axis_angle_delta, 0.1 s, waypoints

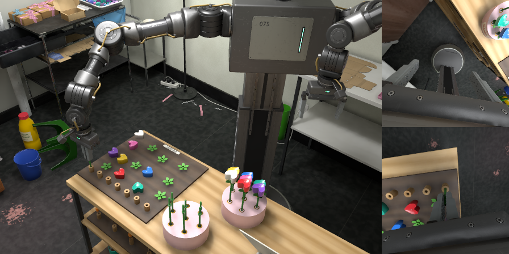R 383 -706 89, -1 0 -100, -50 -87 1, 6. L 365 130 321, 0 0 -100, 0 -100 0, 110. Camera 1430 -232 1043, -80 -6 -60, -7 100 0

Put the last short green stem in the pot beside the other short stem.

right position: 0.0 0.0 0.2; rotation: -0.62 -0.78 0.08 0.1; gripper: 0.6
left position: 0.0 0.0 0.0
